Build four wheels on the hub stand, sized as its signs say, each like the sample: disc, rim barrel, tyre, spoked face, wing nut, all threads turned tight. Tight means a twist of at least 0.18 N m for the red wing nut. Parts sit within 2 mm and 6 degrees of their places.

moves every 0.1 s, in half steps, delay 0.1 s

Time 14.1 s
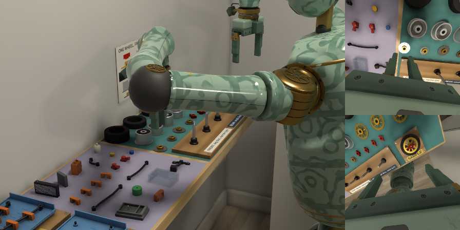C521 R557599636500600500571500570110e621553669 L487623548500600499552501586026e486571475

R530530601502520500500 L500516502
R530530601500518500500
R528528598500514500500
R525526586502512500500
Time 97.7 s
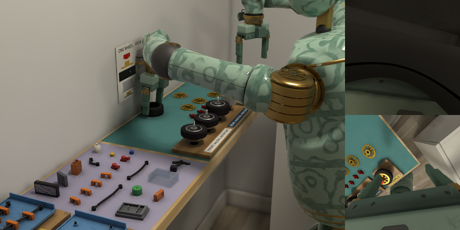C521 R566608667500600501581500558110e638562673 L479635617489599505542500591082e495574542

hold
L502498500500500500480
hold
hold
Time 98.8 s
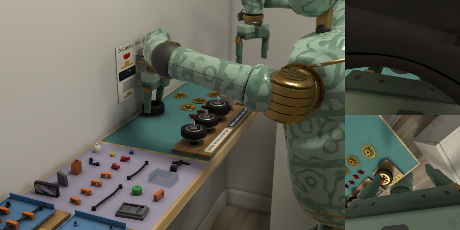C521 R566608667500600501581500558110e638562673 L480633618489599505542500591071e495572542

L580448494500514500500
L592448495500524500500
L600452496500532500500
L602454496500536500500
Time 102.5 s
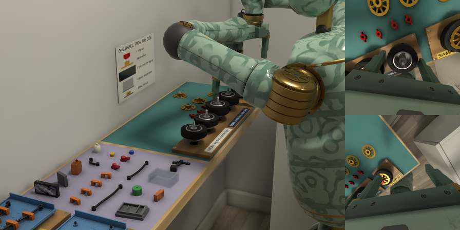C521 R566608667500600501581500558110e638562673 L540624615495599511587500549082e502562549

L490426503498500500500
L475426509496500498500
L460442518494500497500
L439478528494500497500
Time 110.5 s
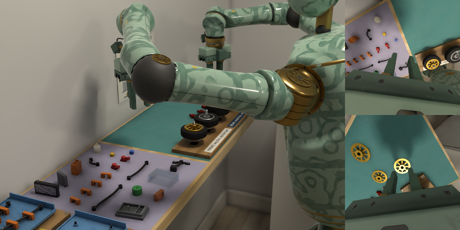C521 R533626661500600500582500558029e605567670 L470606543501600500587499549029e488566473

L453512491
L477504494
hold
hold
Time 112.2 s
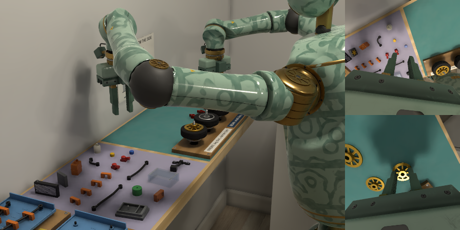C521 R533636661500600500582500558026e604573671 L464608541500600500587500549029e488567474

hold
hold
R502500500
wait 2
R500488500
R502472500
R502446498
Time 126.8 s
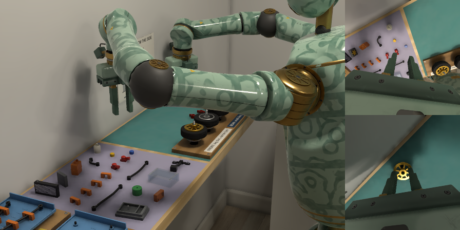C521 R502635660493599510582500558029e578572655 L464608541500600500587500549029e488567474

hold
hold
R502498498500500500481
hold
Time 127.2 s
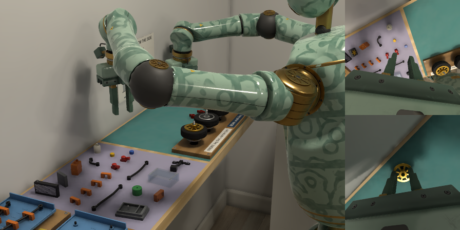C521 R501636660493599510582500558029e578573655 L464608541500600500587500549029e488567474

hold
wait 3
R502488498
R503474490
R509458467
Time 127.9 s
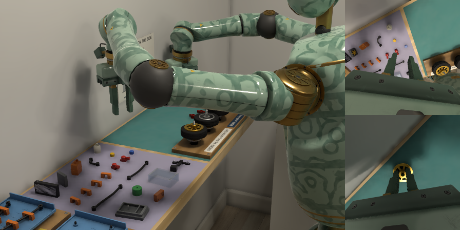C521 R502635659493599510582500558018e578573655 L464608541500600500587500549029e488567474

R512450442
R518454418e508472499
R520462401e502480496
R521472395e497478490
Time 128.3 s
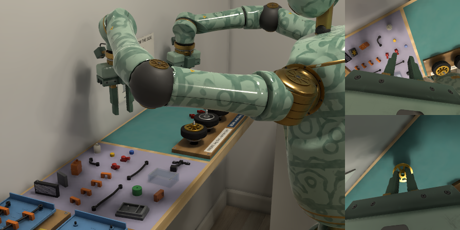C521 R504626649493599510582500558018e580567655 L464608541500600500587500549029e488567474

R521478393e490480485
R521480391
R521480389
R521480391500500500500
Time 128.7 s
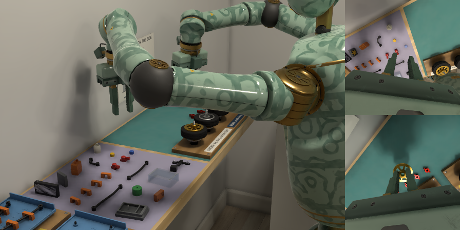C521 R508622627493599510582500558018e578563652 L464608541500600500587500549029e488567474

R523480391
R523480393
R521480391
R521482391
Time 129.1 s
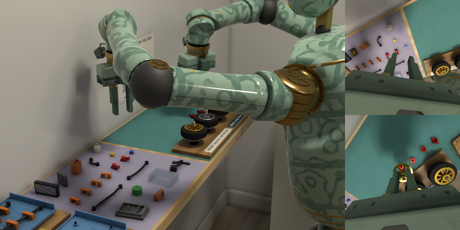C521 R513617604492599510582500557018e573559645 L464608541500600500587500549029e488567474

R521482393
R520484397500500500500
R517488410e470500447
R513492434
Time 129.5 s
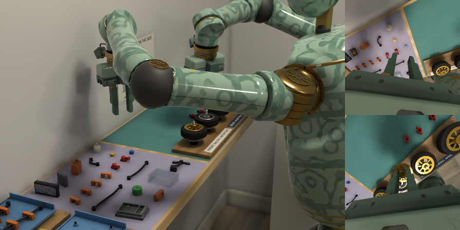C521 R517614582493599510582500557018e566556633 L464608541500600500587500549029e488567474

R508498461
R506500481
hold
hold
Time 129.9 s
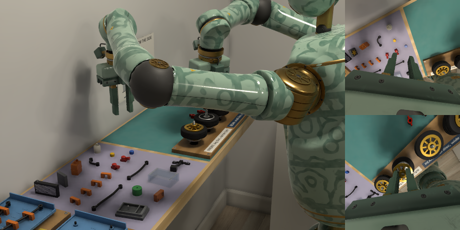C521 R519613572493599510582500557018e563556627 L464608541500600500587500549029e488567474

hold
R500500500
hold
R500504500
R502510502
R502518502
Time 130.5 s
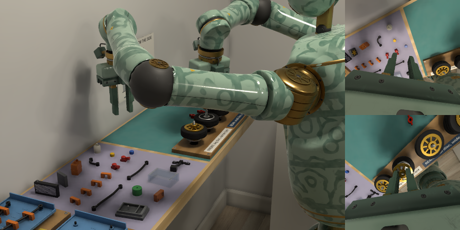C521 R519614572493599510582500557018e563557627 L464608541500600500587500549029e488567474

R500522502
R500526500
R500526500
R502520500
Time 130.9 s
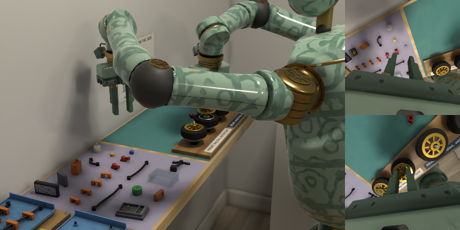C521 R519618572493599510582500557018e562559628 L464608541500600500587500549029e488567474

R502514500
R500508500
hold
hold
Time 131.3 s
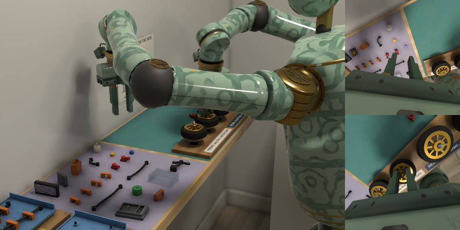C521 R519622572493599510582500558018e562561628 L464608541500600500587500549029e488567474

R500500500500500500511
hold
hold
hold
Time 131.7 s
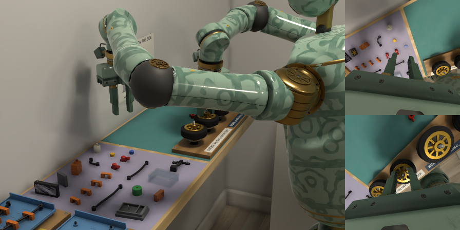C521 R519622572493599510582500557029e562561628 L464608541500600500587500549029e488567474

R502492500
R502480500
R507460505 L505500506500500500495
R513436513 L512502515500498500500
R525426528 L528504533500494500500
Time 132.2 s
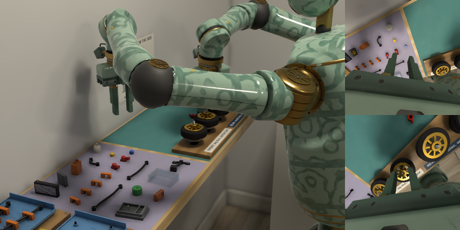C521 R519618572493599510582500558029e563559628 L464608542500600500587500549023e488567474

R537430546500502498500 L544508554500492500500
R551446563498504498500 L555514571500490500500
R560466576498506498500 L563516582500486500500
R567484584498508498500e567500582 L567516586500484500500
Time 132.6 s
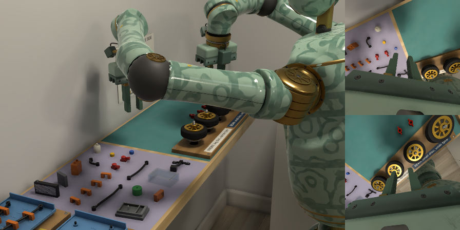C521 R526604581493599509583500556029e571550636 L472610552500600500584500554024e486565481

R569494587498508496500e571510581 L567516588500482500500
R569500587498508496500 L567518588502482500500
R569500585498508496500 L567516588502482500500
R569502585498510496500 L567516586500482500500
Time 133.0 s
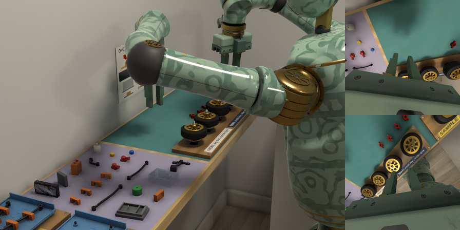C521 R539602599495600507585501552029e586551653 L485614571500600500577501564024e484562497

R569502587498510496500 L567516586500482498500
R569502585498510496500 L567518586502484500500
R569502585496510496500 L567520588502484500500
R569502585496510496500 L563522582502488500500
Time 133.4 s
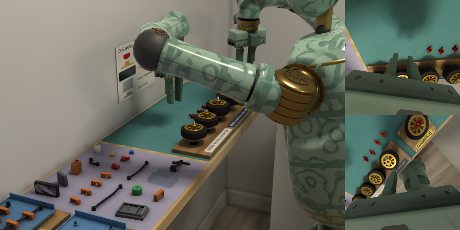C521 R553602617497600505589500546029e606554666 L499618588500600499568501573024e487560517

R569502585496510498500 L556528575502490500500
R567500586498510498500 L544530558502494500500
R569502585498508496500 L528528535
R567502584498506496500 L510518515
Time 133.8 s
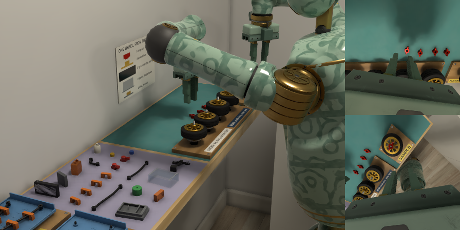C521 R567602636498600502592501540029e629559672 L511624604500600500563501578024e493561534

R567504584498506498500 L502508504
R565508582500506498500
R560514576500504498500 L502498498500500500500
R544520560
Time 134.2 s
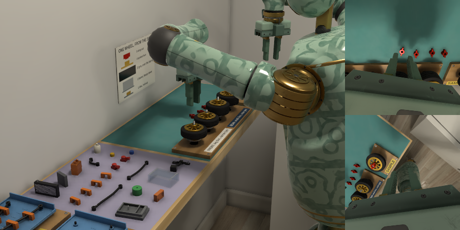C521 R581603653499600500593501536029e649566672 L512626606500600500563500578024e493563536

R526524536
R512518517502502498500
R505508506
hold
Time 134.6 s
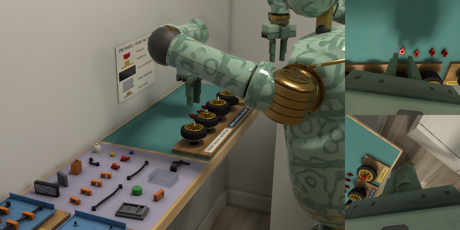C521 R587607662500600500594500535029e657571670 L512626606500600500563500578024e493562536

hold
L500510500
L498522500
L498538500
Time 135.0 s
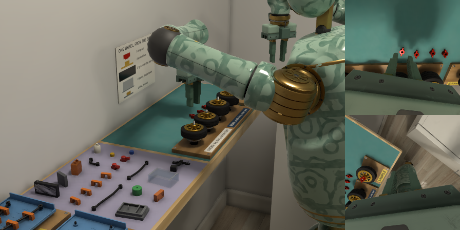C521 R587608662500600500594500535029e657571670 L512628606500600500563500578024e493563536

L498548498500498500500
L500542498
L500526498
L502510500
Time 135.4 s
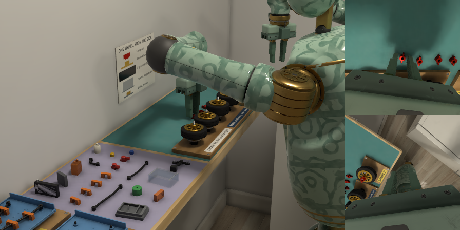C521 R587608662500600500594499535029e657571670 L511636606500600500562500578024e492568537

L502504500
hold
hold
L500498498500500500484
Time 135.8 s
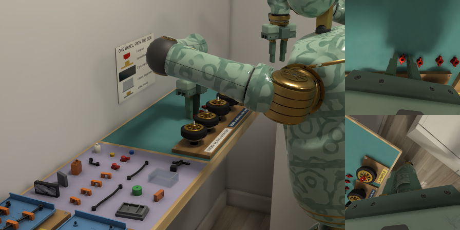C521 R587608662500600500594500535029e657571670 L512637606500600500562500578024e492569537

hold
hold
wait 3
L502488500
L502472498500502500500
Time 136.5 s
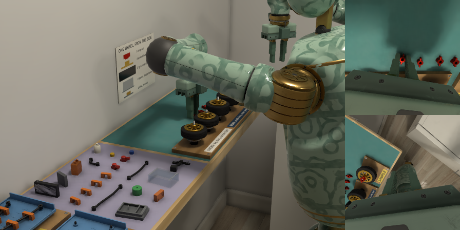C521 R587608662500600500594500535029e657571670 L512637606500600500562500578014e492569537

L505444489500508500500
L506424479500514500500
L510418457500530500500
L516424436500546500500e484468441
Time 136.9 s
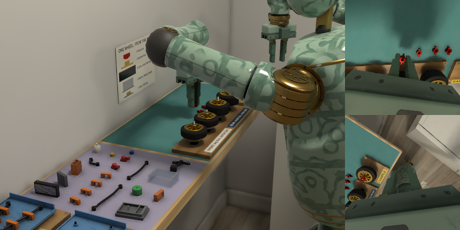C521 R587608662500600500594500535029e657571670 L512625603500600500568500573014e492563534

L521446413500558500500e477484428
L524466401498560500500e476494426
L526482399498556500500e478500424
L523492409498546500500e481508432
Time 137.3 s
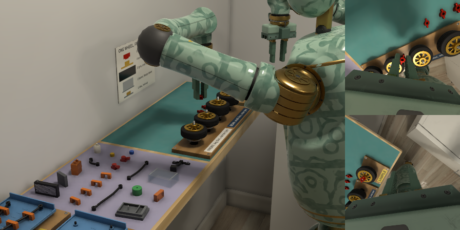C521 R587608662500600500594500535029e657571670 L517615585500600501591500541014e488559520

L517498432498530500500
L510502457
L506502479
hold
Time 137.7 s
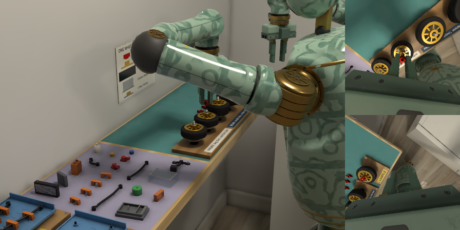C521 R587608662500600500594500535029e657571670 L520614573500600501597500524014e486560509

hold
L500500500500502500500
hold
L500498500500500500500
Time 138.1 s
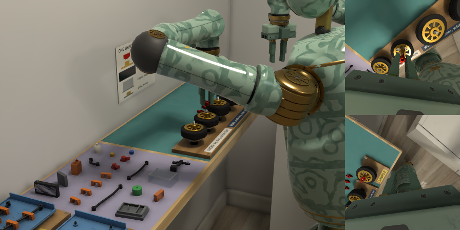C521 R587608662500600500594500535029e657571670 L520614573500600500597500523014e485560508

L500500500
L500504500
L502510498
L502516498
L500518500
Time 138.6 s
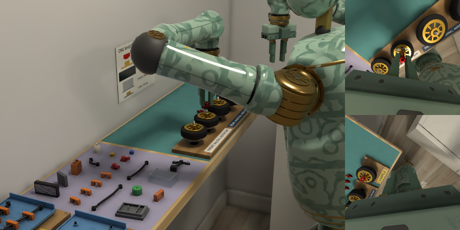C521 R587608662500600500594500535029e657571670 L520615573500600500597500524014e485560509

L500516500
L500510498
L500504498
L500500500
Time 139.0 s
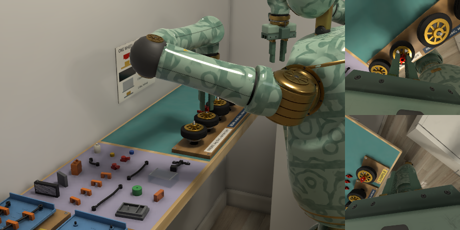C521 R587608662500600500594500535029e657571670 L520619573500600500597500524014e485562509

L500500500
hold
L500500500500508500500
L500500500500550500500
L500500500500594500500
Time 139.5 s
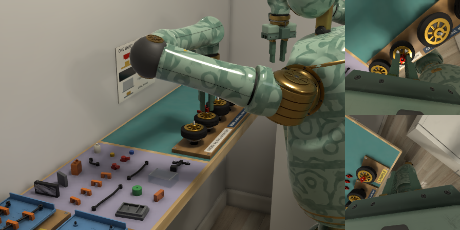C521 R587608662500600500594500535029e657571670 L520619573500600500598500522014e485563509

L498500500502618500500
L498500500502624500500e491556507
L496500500500624502500
L496500500500624502500
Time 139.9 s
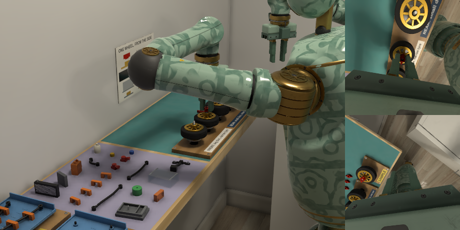C521 R587608662500600500594500535029e657571670 L521619573501600500586499449014e483571510

L496500500502624502500e497552512
L494500501502624502500
L494500501502624502500e501538510
L494502503502624502500e500520502
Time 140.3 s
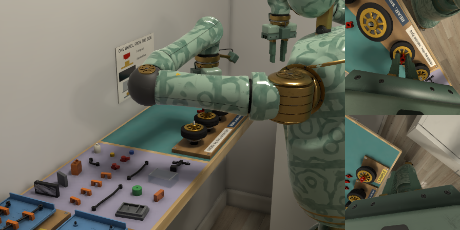C521 R587608662500600500594500535029e657571670 L521619572501600499514499401014e482581513

L496502502500624502500e500504502
L498500502500624502500e500500502
L498500500500624502504e500500500
L498500500500616502500e500500500
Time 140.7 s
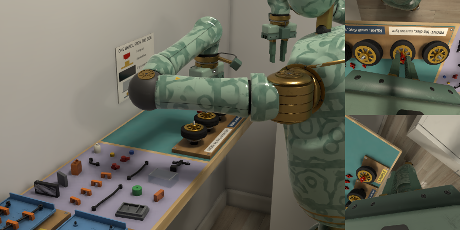C521 R587608662500600500594500535029e657571670 L521619573500600500432500427013e482583514

L498500500500576502500
L496500500500532500500
hold
hold
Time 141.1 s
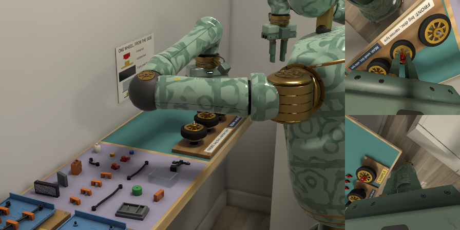C521 R587608662500600500594500535029e657571670 L521619573501600500403500474013e482584514

hold
hold
L500500500500500500500
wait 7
L500500500500500500517
hold
hold
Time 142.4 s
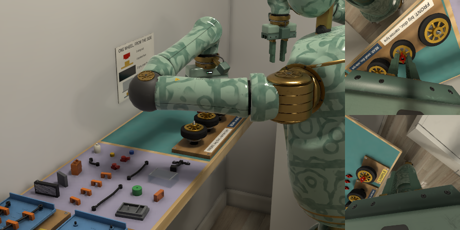C521 R587608662500600500594500535029e657571670 L521619573501600500403501474030e482584514

hold
L502498502500496500500
L502498516500484502500
L503498530500472502500
R502500500 L507498531500466500500
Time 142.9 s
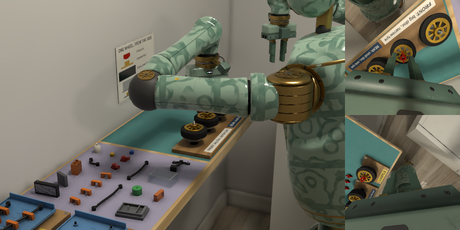C521 R587608662500600500594499535029e657571670 L521619574500600500405500470030e483583515

L513500525502464500500
L518500516502464500500
L523500510500466500500
L524498500500466500500
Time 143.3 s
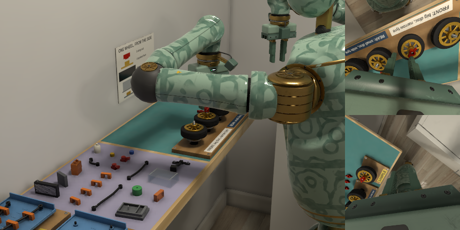C521 R587608662501600500594499535029e657571670 L523619580500600500415500447031e484580520

L523498488500466500500
L520498478500466500500
L518500476500466500500
L506500477500466500500e496490480
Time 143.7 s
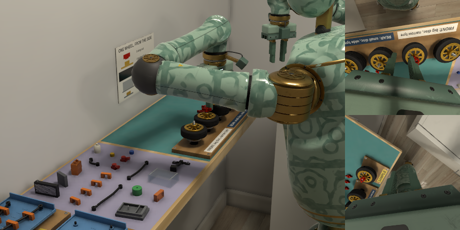C521 R587608662501600500594499535029e657571670 L527619578500600500431500428030e484576520

L494500479500466500500e496494478
L484498480500464498500
L474498485500464498500
L469498495500466500500
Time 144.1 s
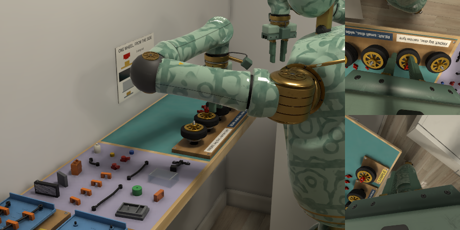C521 R587608662500600500594500535029e657571670 L527619574500600500451500413030e483574516

L460500504500466502500
L461500510498466502500
L463500514498466500500
L476498519500466500500
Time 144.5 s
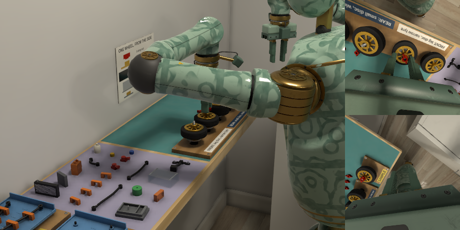C521 R587608662500600500594500535029e657571670 L520619574500600500475500403030e483572511

L484498522500466500500
L494498525500466502500
L502498524500466502500
L514500519502466500500
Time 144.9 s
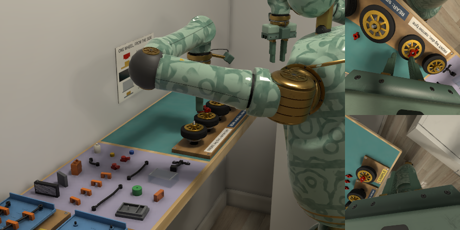C521 R587608662500600500594499535029e657571670 L516619578500600499500499400031e484570513

L523500512502464500500
L529500505500466500500
L528498499500466500500
L523498490500466500500
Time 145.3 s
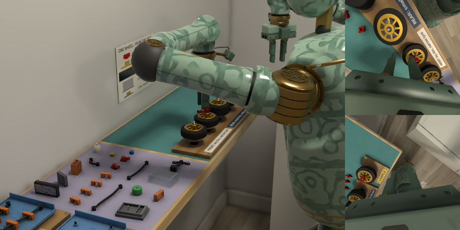C521 R587608662501600500594499535029e657571670 L519619581500600500524500403030e485566517

L514498482500466500500
L508500477500466498500
L501500472500466498500
L489500469500466500500
